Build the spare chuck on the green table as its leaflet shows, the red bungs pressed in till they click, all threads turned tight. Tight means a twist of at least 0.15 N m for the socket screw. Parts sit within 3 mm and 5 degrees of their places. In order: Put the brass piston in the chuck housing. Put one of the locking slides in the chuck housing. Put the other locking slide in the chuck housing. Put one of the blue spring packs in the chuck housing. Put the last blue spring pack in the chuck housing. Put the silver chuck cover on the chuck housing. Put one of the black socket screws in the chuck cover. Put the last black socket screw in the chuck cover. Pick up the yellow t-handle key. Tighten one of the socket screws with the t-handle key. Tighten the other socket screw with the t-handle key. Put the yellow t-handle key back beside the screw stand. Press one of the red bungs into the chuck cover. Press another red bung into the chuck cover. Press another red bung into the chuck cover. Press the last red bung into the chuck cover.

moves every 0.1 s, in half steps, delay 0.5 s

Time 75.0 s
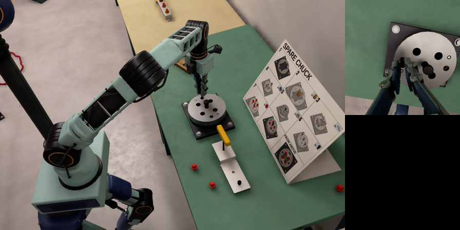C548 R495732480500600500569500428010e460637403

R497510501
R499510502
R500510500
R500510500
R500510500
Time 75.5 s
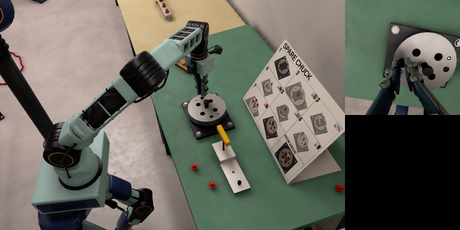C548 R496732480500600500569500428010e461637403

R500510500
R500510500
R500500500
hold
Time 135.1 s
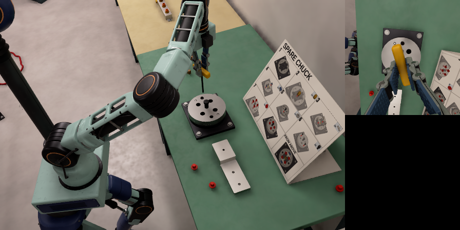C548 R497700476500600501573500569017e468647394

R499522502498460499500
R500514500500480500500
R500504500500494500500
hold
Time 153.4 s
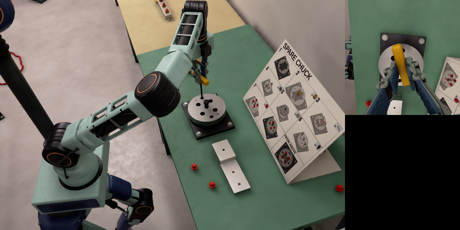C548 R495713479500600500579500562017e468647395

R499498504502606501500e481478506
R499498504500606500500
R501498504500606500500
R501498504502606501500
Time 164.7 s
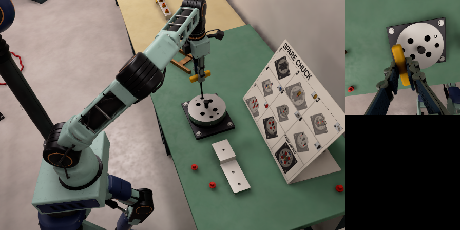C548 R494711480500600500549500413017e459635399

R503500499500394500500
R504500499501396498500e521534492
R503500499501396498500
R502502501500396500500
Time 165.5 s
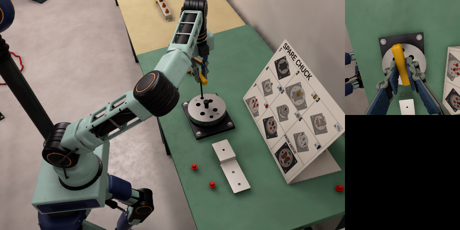C548 R495711479500600501590500543017e468647395

R501500503500394500500
R499502502498402499500
R499500502501440498500
R500500500500482500500
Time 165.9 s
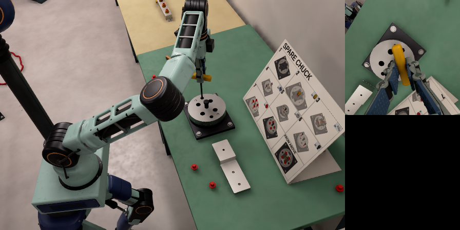C548 R496711480500600500522500598017e471652395

R500500500500498500500
hold
hold
hold
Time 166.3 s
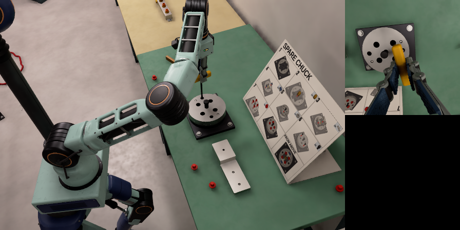C548 R496711480500600500450500587017e473658396

R500504500
R500508500
R500510500500498500500
hold
hold
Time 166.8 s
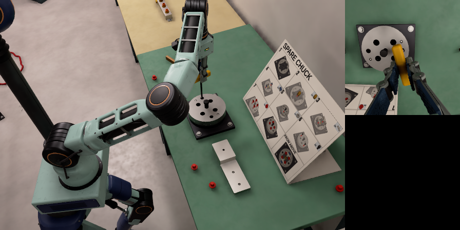C548 R496711480500600501447500585017e474658396

R500500500
hold
R500500500500508500500
R500500500499546502500
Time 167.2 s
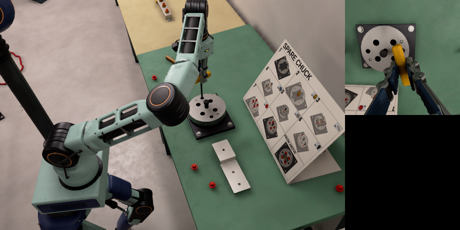C548 R496713480500600500447500585017e474659396

R501498498499586502500
R499498497500602500500e493482496
R497498497500606500500
R499498497502606501500
R498498499501606503500
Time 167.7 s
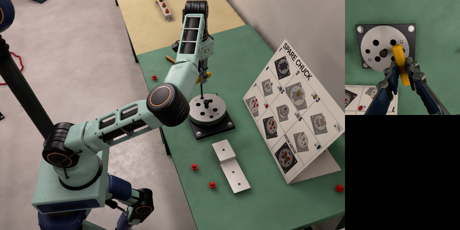C548 R496713480500600500449500586017e474659395

R497498501499606502500
R496498501500604500500
R496498501500606500500e485474499
R497498501502608501500
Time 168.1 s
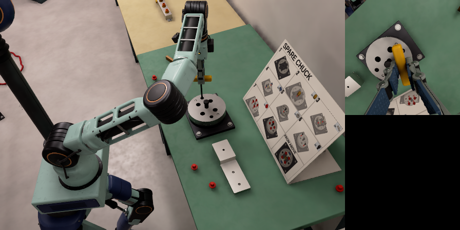C548 R496713480500600500508500600017e472655395

R497498501501606503500
R497498503502604501500
R496498505500606500500
R498498506500608500500e480474508
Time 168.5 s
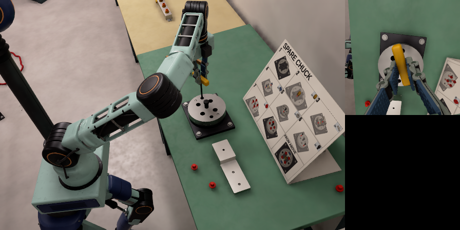C548 R495713479500600500584500555017e469648395

R499498504502608501500
R499498504502604501500
R501498504502606501500
R501498504502604501500
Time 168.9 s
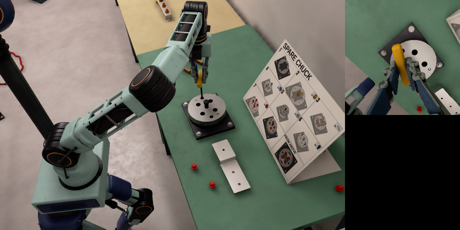C548 R495713479500600500599500486017e465642396

R501498504502604501500
R501498504502598501500
R501498504502562501500
hold
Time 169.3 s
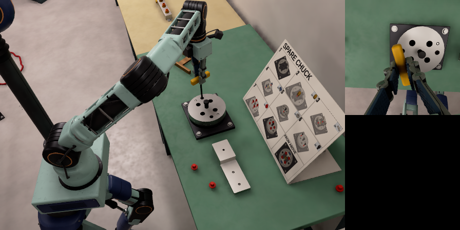C548 R495713480500600500549500413017e461636399

R499498502503502499500
hold
hold
R502498501502516501500
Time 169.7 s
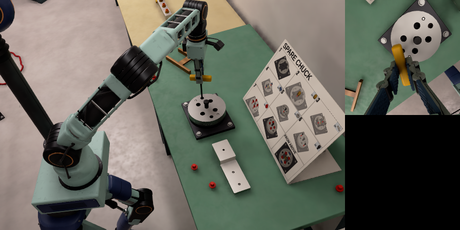C548 R495713480500600500472500404017e456631402

R501498503502532501500
R501498503502536501500
R501498503502536501500e496496501
R501498503502538501500
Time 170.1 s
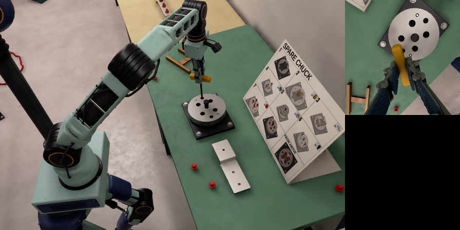C548 R495713481500600500463500407017e455630403

R501498503503538499500
R499498502503538499500
R501498503502538501500
R501498503502538501500
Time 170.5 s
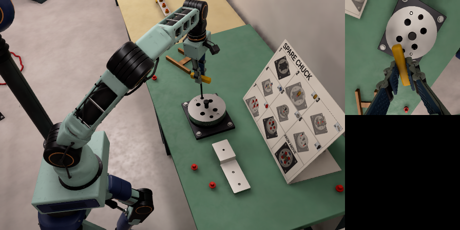C548 R495713481500600500446500416017e454629404

R501498503502540501500
R499498502503540499500
R501498503502538501500
R500500500500486500500
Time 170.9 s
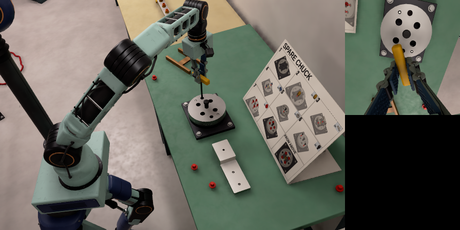C548 R495713481500600500426500432017e452628405

hold
hold
hold
R500500500500500500500
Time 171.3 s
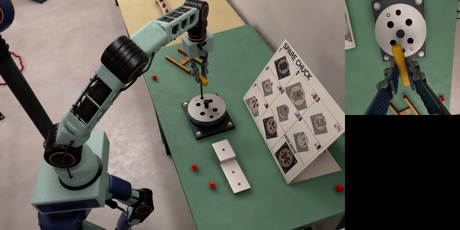C548 R495713481500600500408500460017e451627406

R500490500
R500470500
R501452492
R505444478500502500500
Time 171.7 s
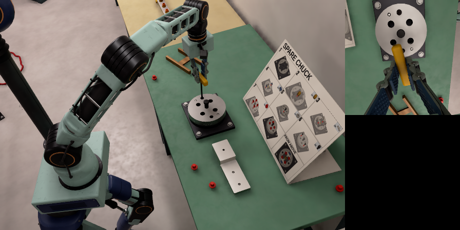C548 R495713481500600500411500454017e451627406

R512450458500504500500
R518460432500504500500e486484453
R522470413500506500500e491488436
R524482401500506500500
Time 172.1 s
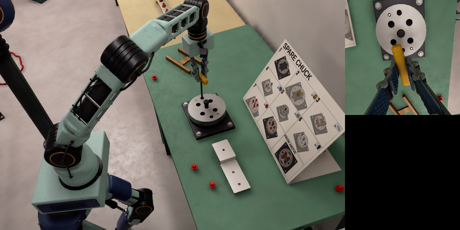C548 R495711481500600500411499455017e450626406

R526490395499506502500
R526496395497508501500
R526504395498508499500e488498439
R527512393498508499500e492504434
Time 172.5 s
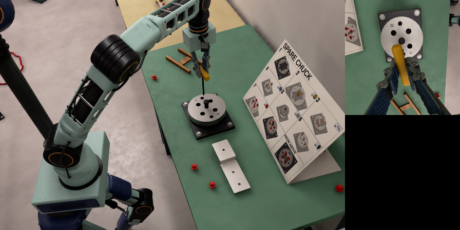C548 R498700472500600500410500457017e446622400

R527522397500508500500e492504447
R522532414499506502500
R517544430498504499500
R513554447498504499500
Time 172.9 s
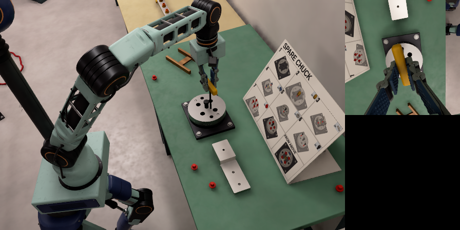C548 R503697449500600501408500462017e441619387

R509556467498504499500
R505550485
R502536494500502500500
R500518500
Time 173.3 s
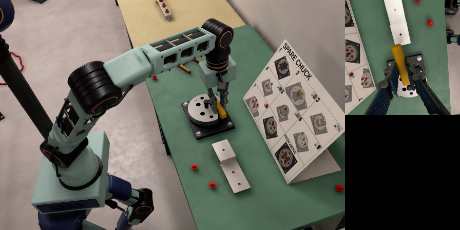C548 R509702427500600501406500467017e439620374

hold
hold
hold
R501500498
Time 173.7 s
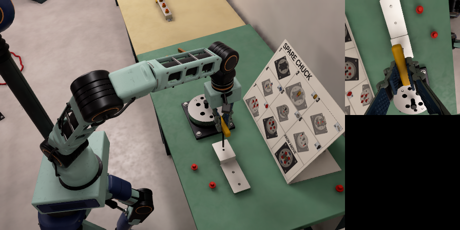C548 R511714419500600500405500469017e441622370

R501504498
R501506498501500498500
R500508500
R500506500
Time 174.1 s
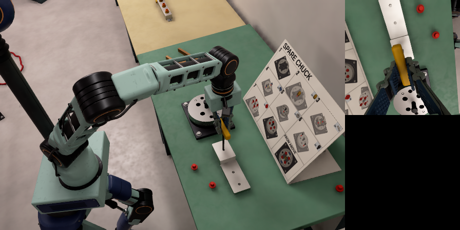C548 R511716419500600500405500469017e442622370

R500508500
R500500500
hold
hold
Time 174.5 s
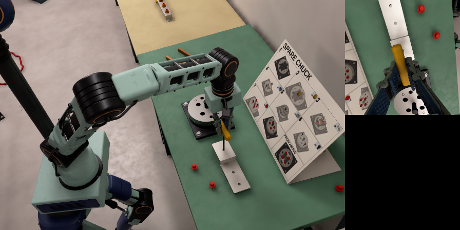C548 R511717419500600500405500469017e442622370

hold
hold
hold
hold
hold
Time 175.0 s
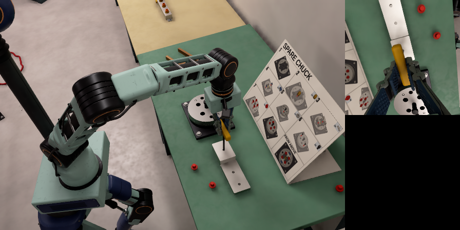C548 R511717419501600500405501469017e441622370

R499500502499500502500
R499502502
R500504500
R500508500
R500508500
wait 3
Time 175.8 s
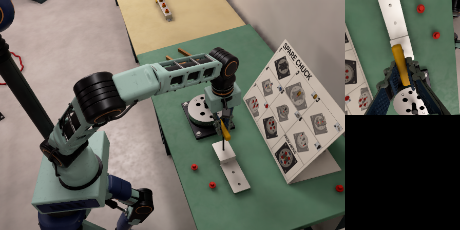C548 R511717419500600500405500469017e442623370

R500508500
R500518500
R500522500
R500520500
hold
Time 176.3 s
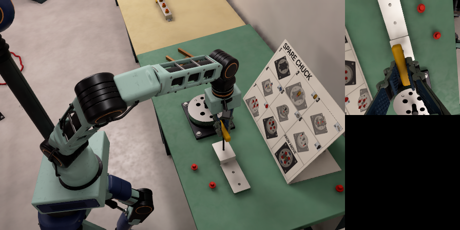C548 R511719419500600500405500469017e442623370

hold
R500500500
hold
hold
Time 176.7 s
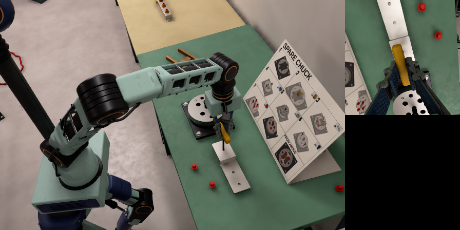C548 R511722419500600500405500469017e443624370

R500504500
R500508500
R500510500
R500508500
R500500500
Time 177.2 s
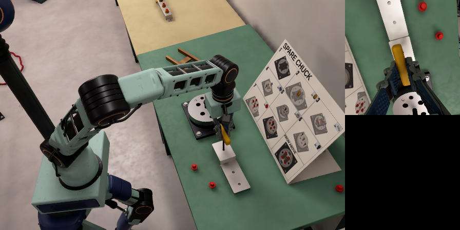C548 R511723419500600500405500469017e444624370

hold
hold
hold
hold
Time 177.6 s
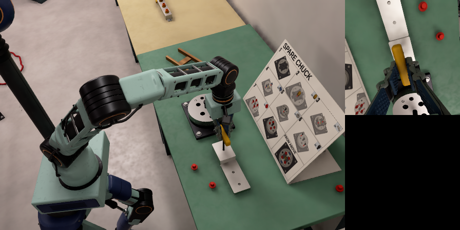C548 R511725419500600500405500469017e444625370

hold
R500500500500500500510
hold
hold
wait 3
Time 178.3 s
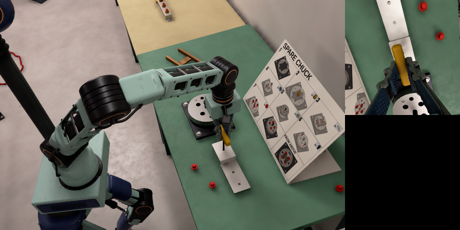C548 R511725419500600500405500469017e444625370

R500478500
R498456499
R490450497496496499500
R483458494492492498503
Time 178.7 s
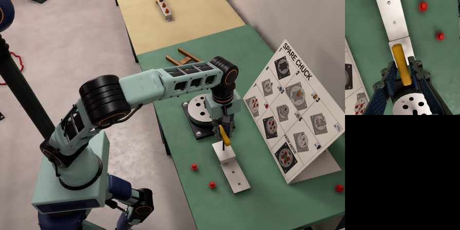C548 R511725419500600500405500469027e444625370

R464480488487486496500
R447502483482480492507
R442516477478478491500
R445522474476476490504
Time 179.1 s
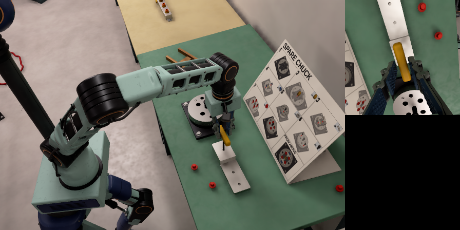C548 R511720419500600500405500469027e442623370

R455526464477476488500
R464526457477476486504
R477526448477474486500e453478521
R489526444480474485500e461484517
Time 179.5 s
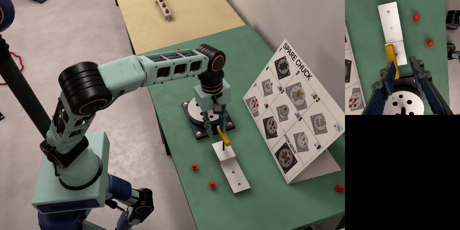C548 R503715417505599491409501460034e433616373

R498528442480476483500
R502536444480476483500
R502550454481476481500
R501560465483478482503
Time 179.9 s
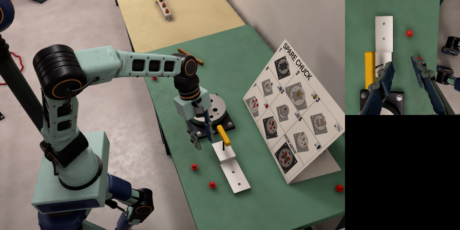C548 R494720410515596477416501446040e421609379

R501556484490484486503
R501542496494490492500e551522479
R500524500
hold
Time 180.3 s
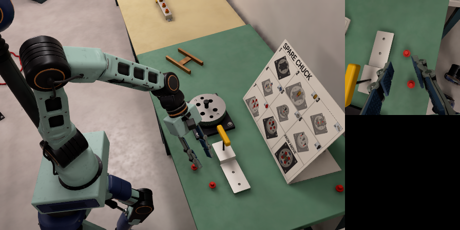C548 R492727396534588466430500428042e415606383

hold
hold
R511506491500500500485
R522512484
